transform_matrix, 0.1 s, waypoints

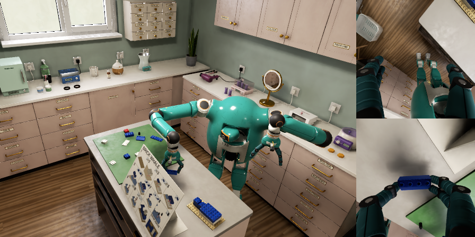R 459 -315 86, -1 0 -100, 16 -99 0, 58, tips 0 -39 145, 12 35 146, -12 35 147. L 399 183 266, 0 0 -100, 0 -100 0, 126, tips 0 75 145, 12 -74 147, -12 -74 147. Base. Camera 1561 -2 1105, -84 -22 -50, -28 96 5
right matrix: 0.988 0.156 -0.006 0.459 0.156 -0.988 -0.003 -0.315 -0.007 0.002 -1.000 0.086; gripper: 0.058; thumb: 0.000 -0.039 0.145; index: 0.012 0.035 0.146; middle: -0.012 0.035 0.147
left matrix: 1.000 0.000 0.001 0.399 0.000 -1.000 -0.003 0.183 0.001 0.003 -1.000 0.266; gripper: 0.126; thumb: 0.000 0.075 0.145; index: 0.012 -0.074 0.147; middle: -0.012 -0.074 0.147
base: 0.000 0.000 0.000

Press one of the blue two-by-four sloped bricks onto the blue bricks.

right matrix: 0.918 0.397 -0.007 0.511 0.397 -0.918 -0.003 -0.242 -0.008 0.000 -1.000 0.088; gripper: 0.043; thumb: 0.000 -0.014 0.140; index: 0.012 0.015 0.142; middle: -0.012 0.015 0.142
left matrix: 1.000 0.000 0.000 0.400 0.000 -1.000 -0.005 0.183 0.000 0.005 -1.000 0.266
